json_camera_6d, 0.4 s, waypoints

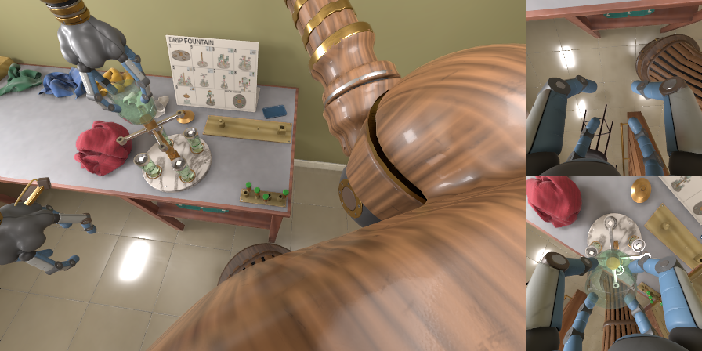R -383 -235 557, 0 47 88, 96 24 -12, 83, tips 0 -52 178, 46 3 177, -7 50 178, -57 -3 179. L -534 179 535, 0 47 88, 83 -49 26, 90, tips 0 55 179, 55 0 179, 0 -55 179, -55 0 179. Base. Camera 1608, 0 -47 -88
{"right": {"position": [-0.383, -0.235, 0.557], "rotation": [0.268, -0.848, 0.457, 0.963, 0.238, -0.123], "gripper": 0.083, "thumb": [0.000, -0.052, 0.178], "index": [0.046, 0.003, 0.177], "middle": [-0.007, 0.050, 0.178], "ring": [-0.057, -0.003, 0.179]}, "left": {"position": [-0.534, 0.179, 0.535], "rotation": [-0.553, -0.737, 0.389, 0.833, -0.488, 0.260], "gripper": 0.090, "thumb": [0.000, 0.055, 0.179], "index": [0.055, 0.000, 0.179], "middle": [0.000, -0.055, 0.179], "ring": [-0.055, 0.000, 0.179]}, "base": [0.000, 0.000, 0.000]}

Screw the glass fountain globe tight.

{"right": {"position": [-0.383, -0.235, 0.557], "rotation": [0.227, -0.858, 0.460, 0.974, 0.202, -0.105], "gripper": 0.068, "thumb": [-0.001, -0.037, 0.173], "index": [0.033, 0.002, 0.173], "middle": [-0.003, 0.028, 0.171], "ring": [-0.026, -0.003, 0.169]}, "left": {"position": [-0.533, 0.179, 0.535], "rotation": [-0.553, -0.737, 0.388, 0.833, -0.488, 0.260], "gripper": 0.090, "thumb": [0.000, 0.055, 0.179], "index": [0.055, 0.000, 0.179], "middle": [0.000, -0.055, 0.179], "ring": [-0.055, 0.000, 0.179]}, "base": [0.000, 0.000, 0.001]}
